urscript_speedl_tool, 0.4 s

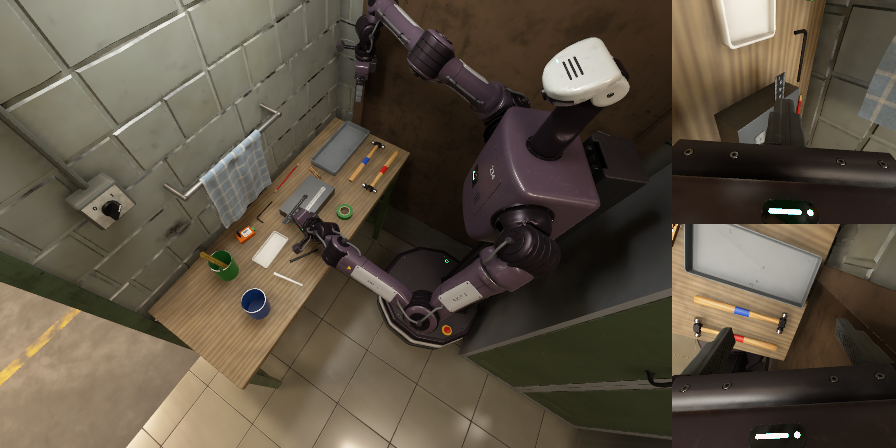R 114 731 1008, 0 100 0, 18 0 98, 110. L -128 930 553, -58 57 58, -48 -81 32, 0. Base. Camera 998, 2 87 50, 100 -3 0

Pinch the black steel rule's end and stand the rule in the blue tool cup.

speedl(in_tool([0.001, 0.000, 0.000, 0.00, 0.00, 0.00]), a=5) # right
rq_move(0) # right
speedl(in_tool([0.032, -0.040, 0.011, -0.06, -0.01, -0.05]), a=5) # left
rq_move(192) # left
set_base([0.000, 0.000, 0.000])
